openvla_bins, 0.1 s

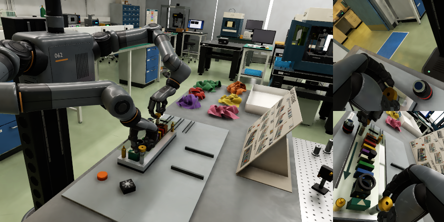R -83 124 793, -8 92 39, 75 -21 63, 26, tips 17 25 123, 25 67 124, 6 67 124, -13 40 66. L -40 11 1057, -8 91 41, 77 -21 61, 27, tips 17 -25 124, 25 -69 124, 6 -68 124, -13 -40 67. Base. Camera 545, 7 -91 -40

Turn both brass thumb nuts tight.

128 128 128 130 115 122 54 128 129 128 128 130 128 128 127 128 128 128 128 128 127 128 128 116 123 51 128 127 128 128 129 128 128 129 128 128 128 128 128 128 128
